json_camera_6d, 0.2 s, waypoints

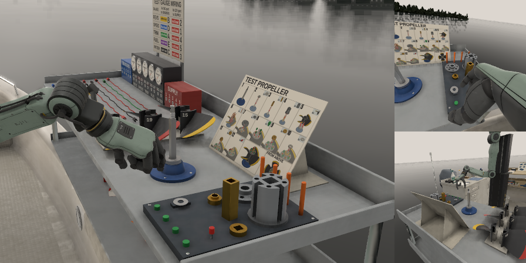R -139 82 1070, 3 68 73, 99 7 -10, 49, tips 19 10 149, 20 103 151, 8 52 95, -13 48 80. Base. Camera 1466, 1 -94 -33
{"arm": {"position": [-0.139, 0.082, 1.070], "rotation": [0.118, -0.731, 0.673, 0.993, 0.068, -0.100], "gripper": 0.049, "thumb": [0.019, 0.010, 0.149], "index": [0.020, 0.103, 0.151], "middle": [0.008, 0.052, 0.095], "ring": [-0.013, 0.048, 0.080]}, "base": [0.000, 0.000, 0.000]}

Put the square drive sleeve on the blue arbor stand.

{"arm": {"position": [-0.138, 0.082, 1.070], "rotation": [0.118, -0.730, 0.673, 0.993, 0.070, -0.098], "gripper": 0.093, "thumb": [0.020, -0.011, 0.148], "index": [0.028, 0.122, 0.150], "middle": [0.006, 0.102, 0.147], "ring": [-0.013, 0.048, 0.080]}, "base": [0.000, 0.000, 0.000]}
